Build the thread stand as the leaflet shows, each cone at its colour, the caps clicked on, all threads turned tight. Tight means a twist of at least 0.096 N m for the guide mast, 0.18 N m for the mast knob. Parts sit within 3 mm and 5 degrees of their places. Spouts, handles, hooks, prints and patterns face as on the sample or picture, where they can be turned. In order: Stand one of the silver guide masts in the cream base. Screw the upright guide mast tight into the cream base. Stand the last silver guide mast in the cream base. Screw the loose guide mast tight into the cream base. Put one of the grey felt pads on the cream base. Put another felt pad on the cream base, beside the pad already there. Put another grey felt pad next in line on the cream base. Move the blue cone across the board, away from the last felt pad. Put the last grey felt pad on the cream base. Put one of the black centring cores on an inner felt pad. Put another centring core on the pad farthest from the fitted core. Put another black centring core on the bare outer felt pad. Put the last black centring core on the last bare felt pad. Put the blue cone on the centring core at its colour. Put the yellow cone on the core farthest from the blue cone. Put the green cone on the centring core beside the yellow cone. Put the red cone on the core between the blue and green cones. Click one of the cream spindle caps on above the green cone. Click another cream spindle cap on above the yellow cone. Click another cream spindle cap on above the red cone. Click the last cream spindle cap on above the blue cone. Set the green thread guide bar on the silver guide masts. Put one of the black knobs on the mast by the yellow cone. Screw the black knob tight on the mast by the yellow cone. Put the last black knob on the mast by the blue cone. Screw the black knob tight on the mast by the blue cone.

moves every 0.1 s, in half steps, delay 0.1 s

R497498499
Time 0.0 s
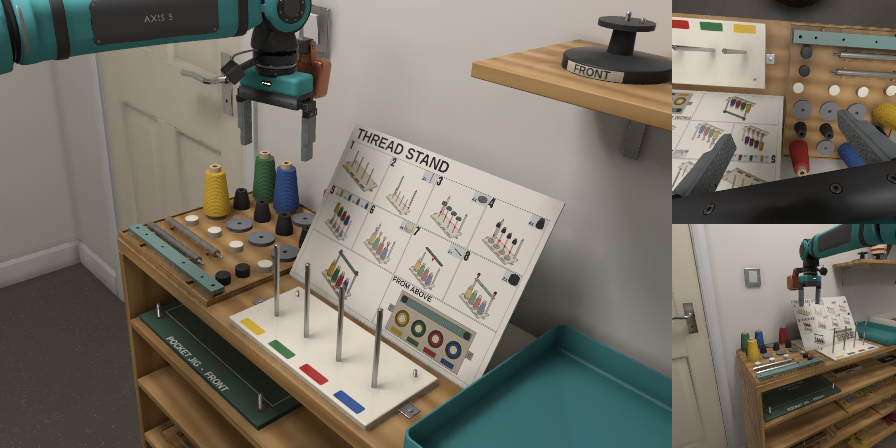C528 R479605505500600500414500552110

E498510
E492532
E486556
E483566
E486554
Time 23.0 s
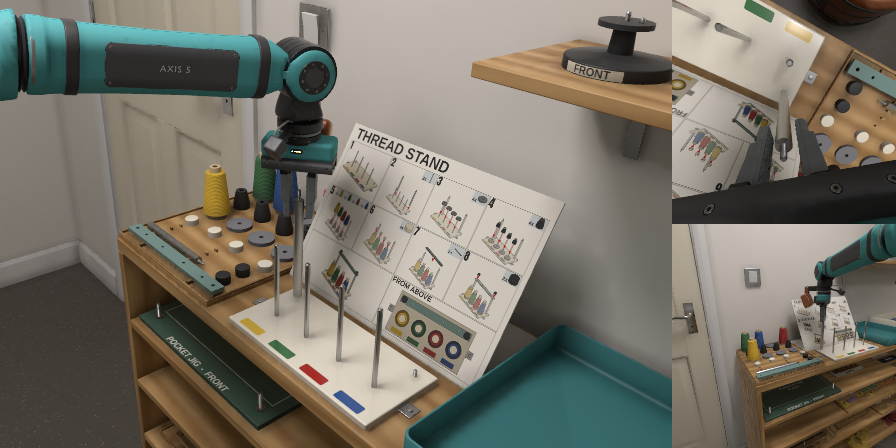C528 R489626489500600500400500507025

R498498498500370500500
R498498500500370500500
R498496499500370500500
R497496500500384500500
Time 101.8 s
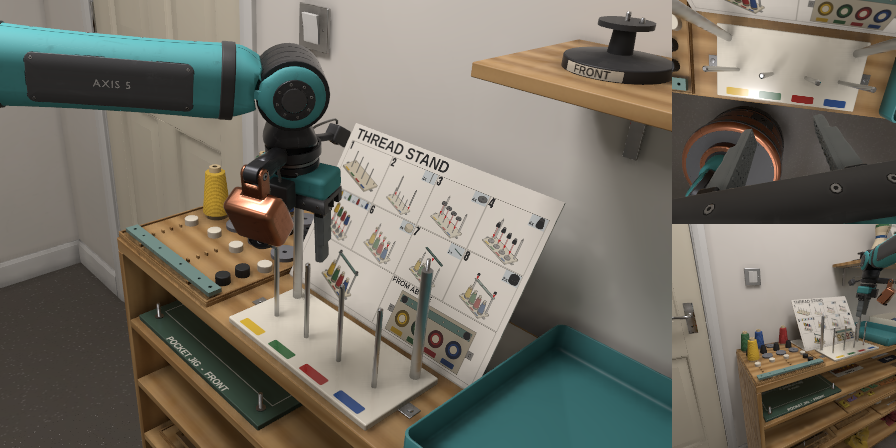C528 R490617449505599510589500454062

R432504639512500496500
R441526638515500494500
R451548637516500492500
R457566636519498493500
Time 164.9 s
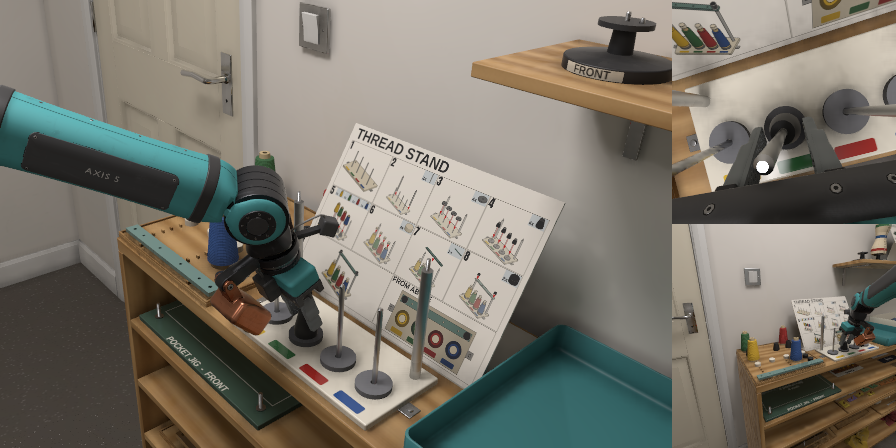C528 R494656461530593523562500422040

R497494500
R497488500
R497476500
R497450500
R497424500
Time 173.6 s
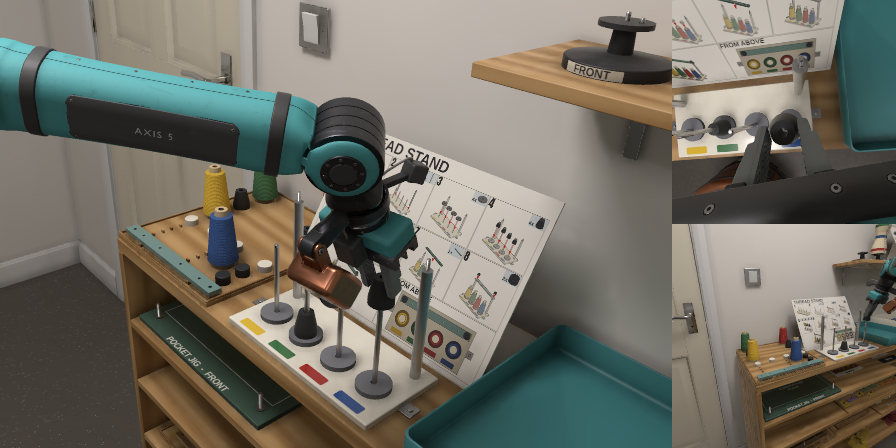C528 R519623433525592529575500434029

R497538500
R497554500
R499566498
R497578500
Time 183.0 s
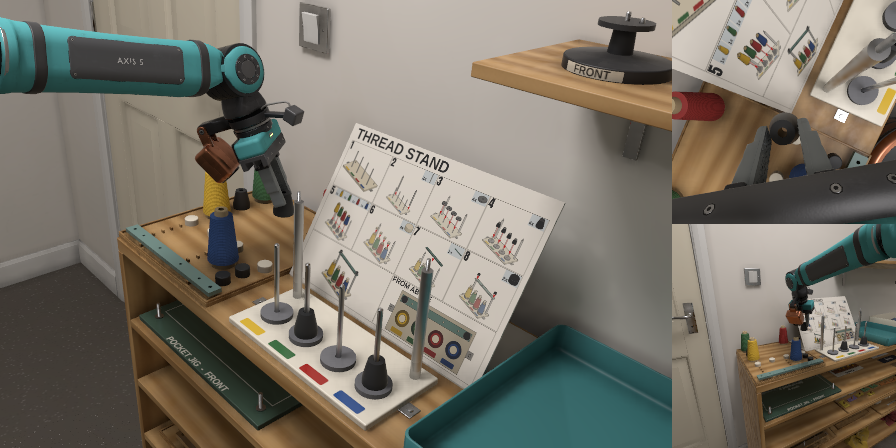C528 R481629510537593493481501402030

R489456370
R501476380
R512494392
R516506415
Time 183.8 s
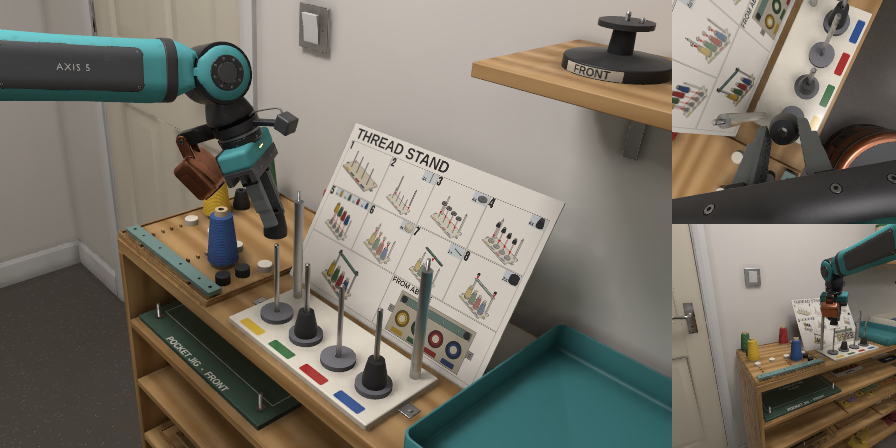C528 R481622476537593493481500402030

hold
hold
R498500498
R498502498
R497508496
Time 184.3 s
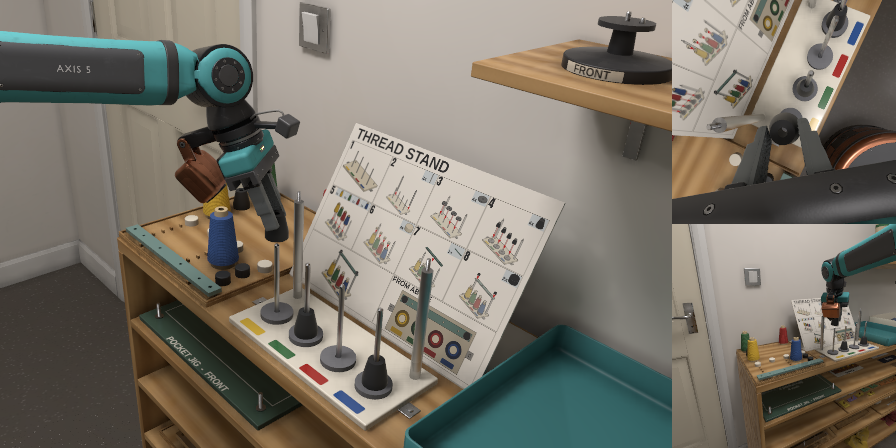C528 R482623475537593493481500402030

R498516498
R500526498
R500536498
R498552498
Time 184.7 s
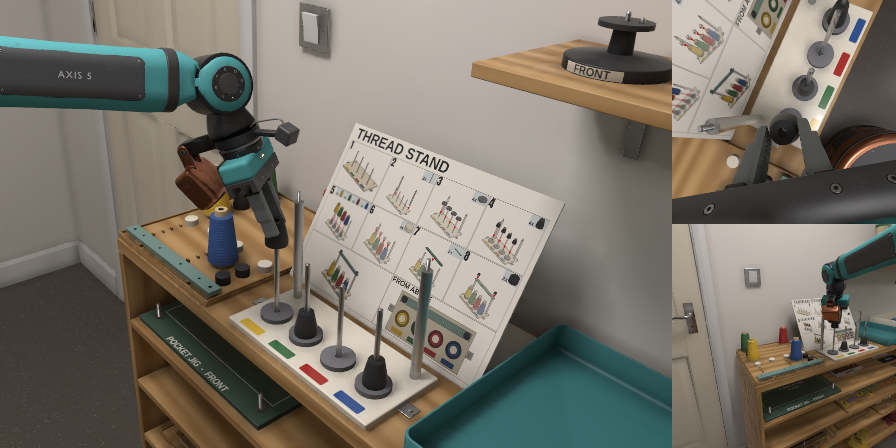C528 R482626475537593493481500402030

R498564498
R498578500
R498586498
R498590498
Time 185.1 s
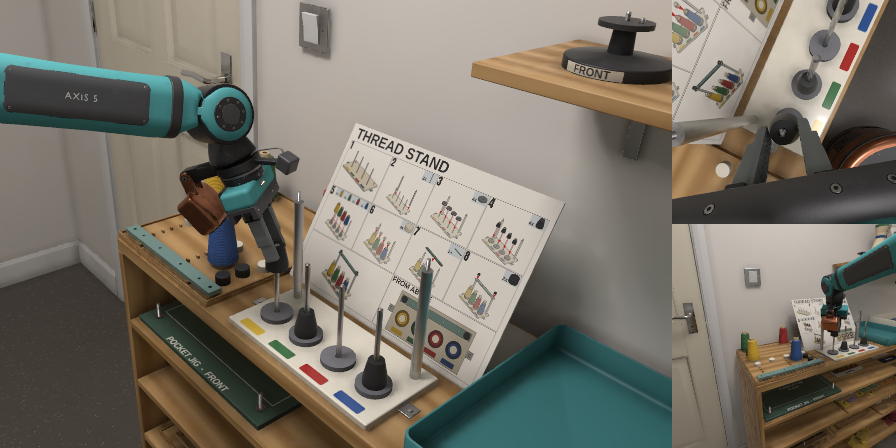C528 R482638475537593493481500402030

R498584498
R498570498
R498554498
R498534498
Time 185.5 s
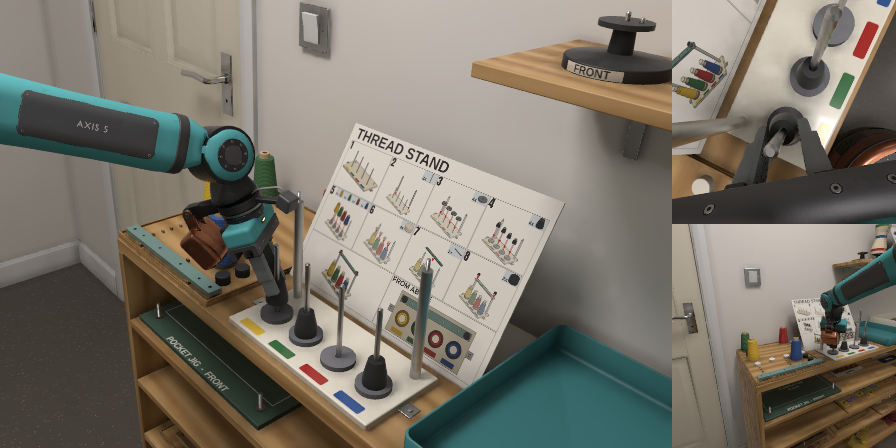C528 R482653475537593493481500402030

R498520498
hold
hold
hold
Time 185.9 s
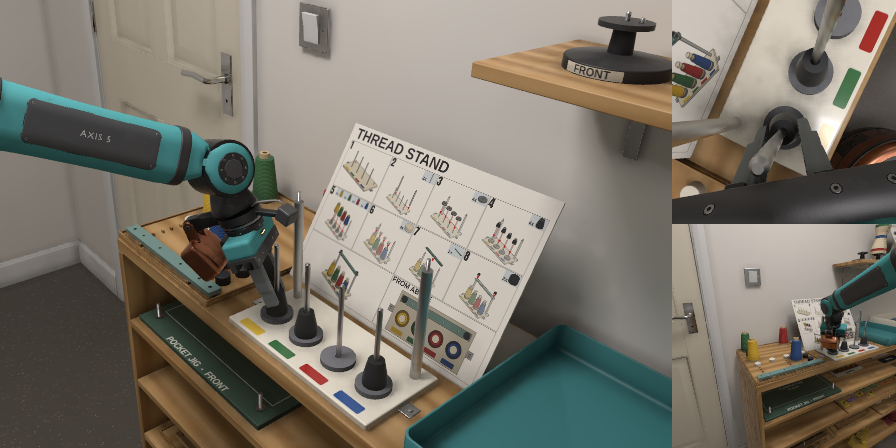C528 R482657475537593493481500402030

hold
R498498500500500500510
hold
hold
hold
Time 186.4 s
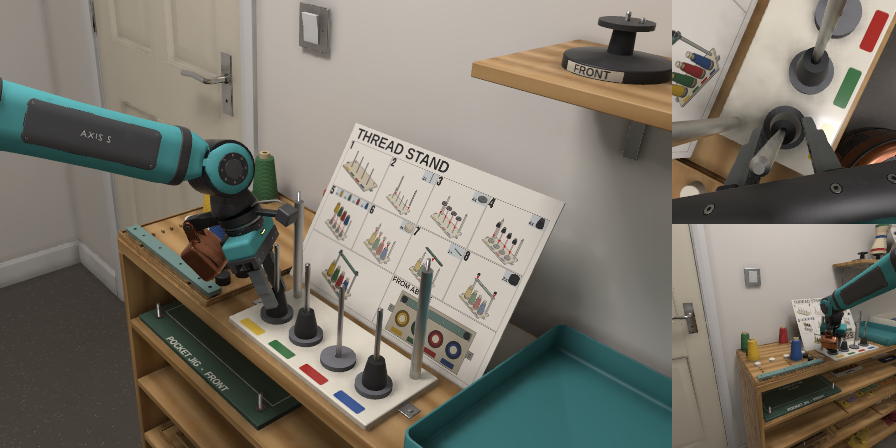C528 R482657475537593493481500402040

R498492498
R496486499
R486472503
R472460512
R458448533500504498503
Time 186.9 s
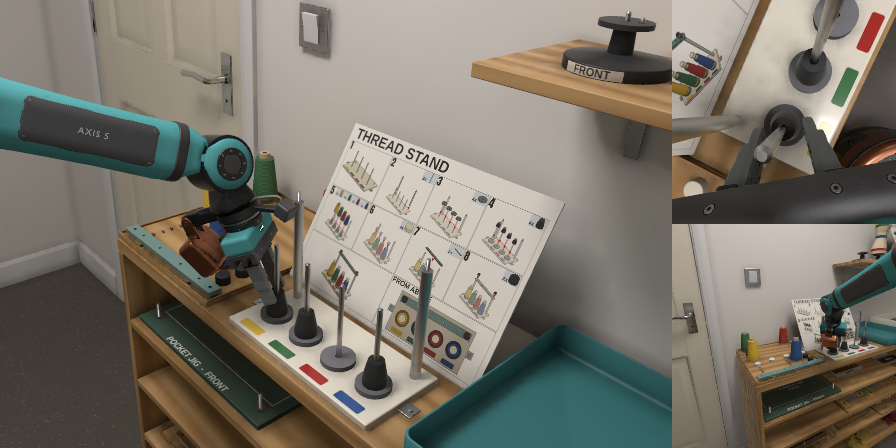C528 R481654475537593493481500402040

R448442557500506498500
R451444588499510496500
R459448611499514496500
R466452629499516496500
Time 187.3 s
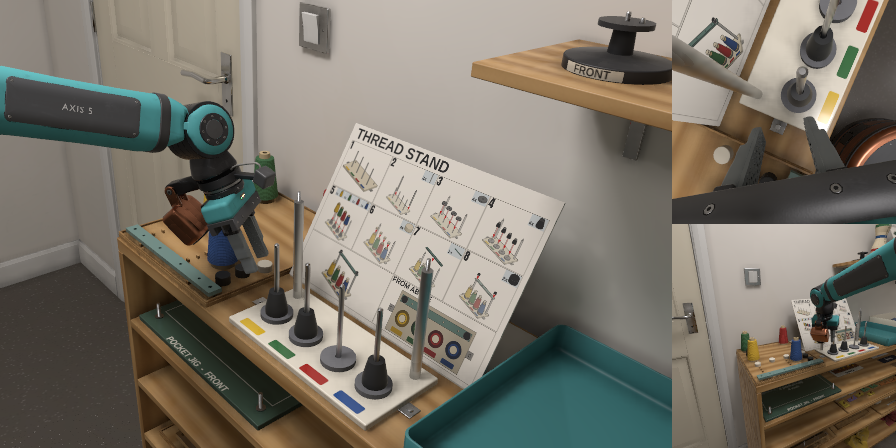C528 R472645486538592491476500403043

R471454637499518496500
R472456641499518496500
R472458643499520496500
R473462643498524494500
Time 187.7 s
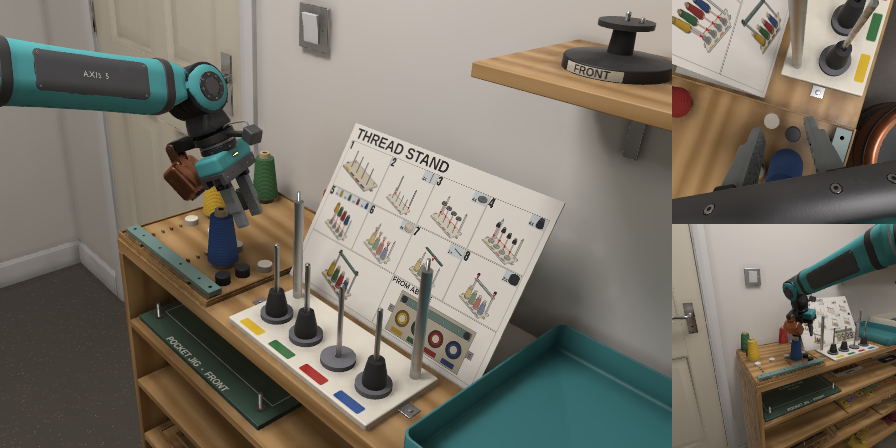C528 R467637510539591485466499406043

R473468643498528494500
R474476644498532494500
R475482643497536495500
R475488643499538494500
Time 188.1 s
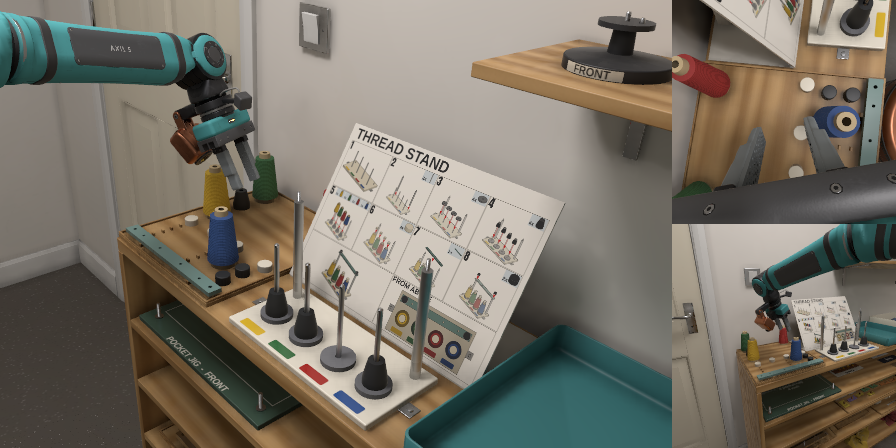C528 R463632535538589477450499413043

R476490644497536495500
R479496640495530493500
R481506630495522494500
R482526611498516494500
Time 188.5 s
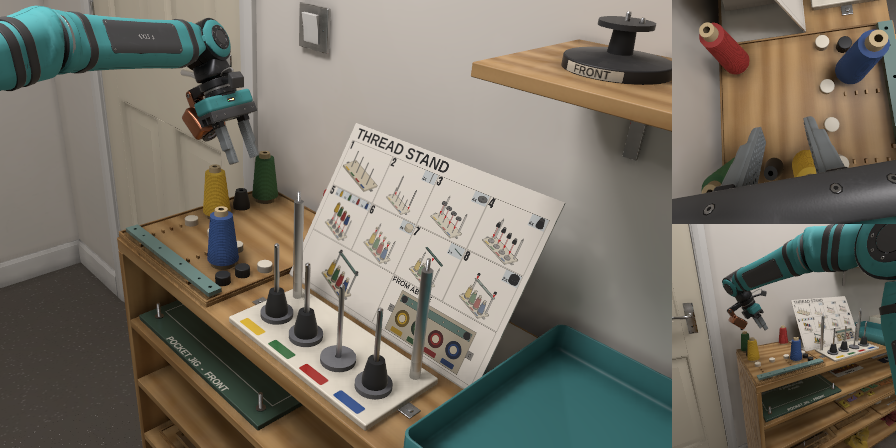C528 R459630560536587467433499426043

R483548584497510494500
R484570558497506497500
R485582535497504497500
R489576520
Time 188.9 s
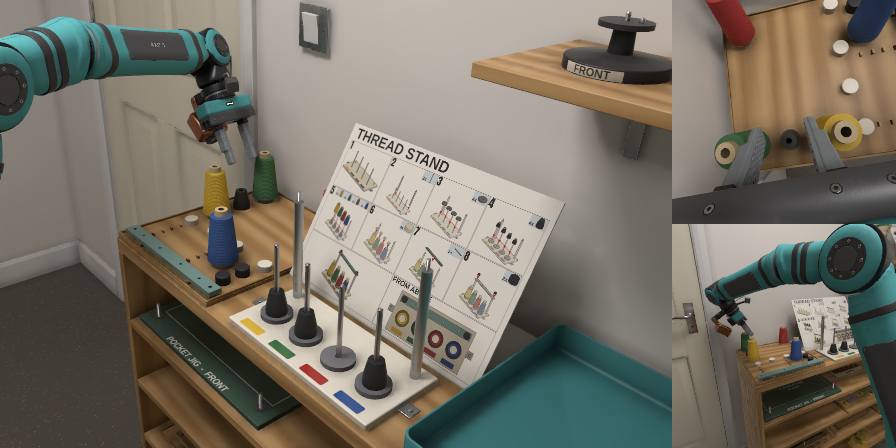C528 R456639575536586463428500430043

R493558510
R496534504500500500500
hold
hold
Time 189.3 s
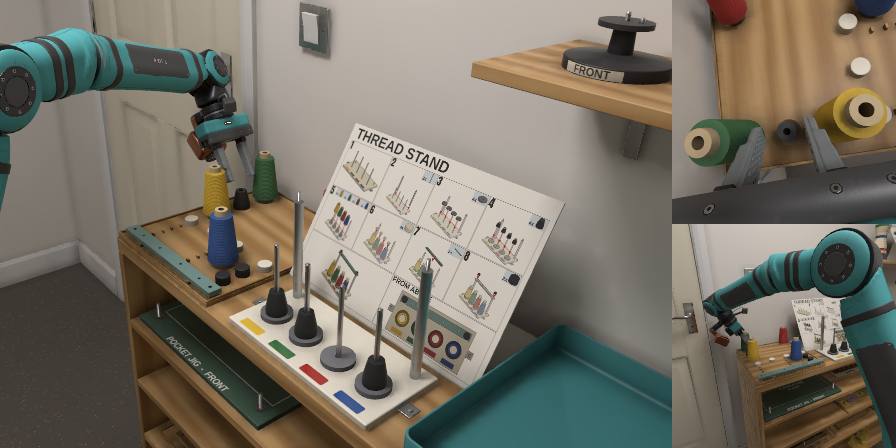C528 R455649577536585462428500431043

hold
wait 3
R501498496
hold
hold
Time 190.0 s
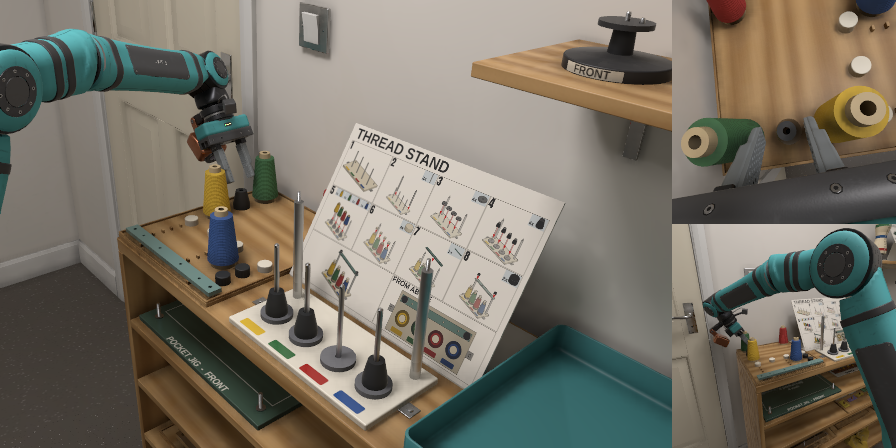C528 R455650577536585462428500431043

hold
R500502500
R499508499
R499522499
R500532497
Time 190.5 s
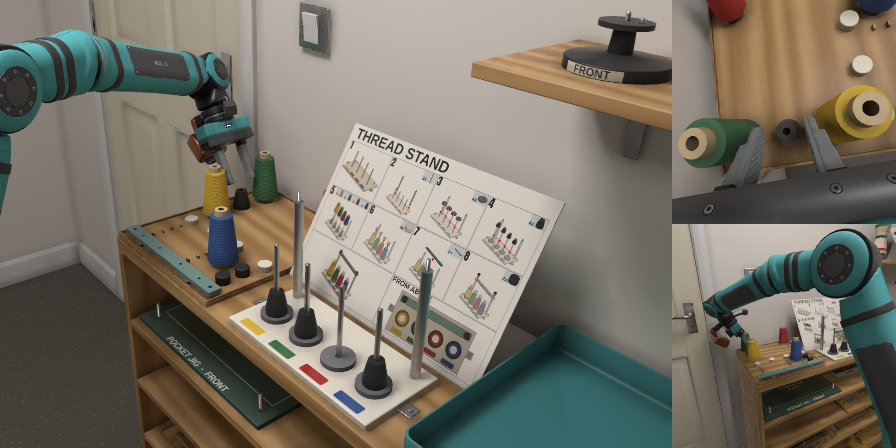C528 R455651577536585462428500431043

R500538497
R501538499
R499528499
R499516499
